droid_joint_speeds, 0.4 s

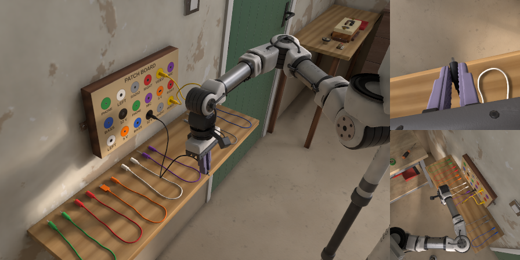R joints 53 96 -95 124 -80 84 83, 608 66 939, -13 3 -99, 24 97 -1, 11. Torso joints 688. Base. Camera 417 737 1608, 26 -75 -61, -93 -36 5

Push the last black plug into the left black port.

[-0.05, 0.08, 0.15, -0.18, 0.16, 0.11, -0.12, 1.00, 0.000, 0.000, 0.000, 0.000]
